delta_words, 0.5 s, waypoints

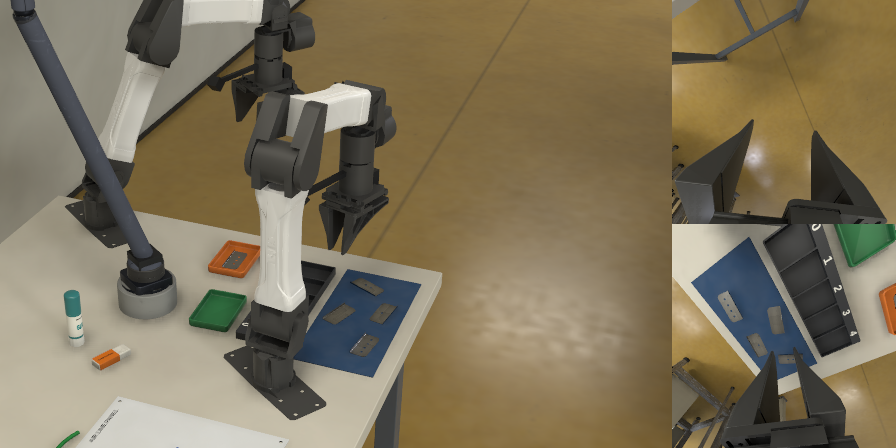R 27 960 1606, -1 100 -5, -80 2 60, 24. L -153 961 2085, -2 100 2, -57 -3 82, 75. Camera 1087, 1 50 87, 100 -3 0

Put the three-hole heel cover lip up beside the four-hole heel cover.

R left 138 down 50 away 120 tipaway 1 ccw 15 tipright 1 close 9 L right 0
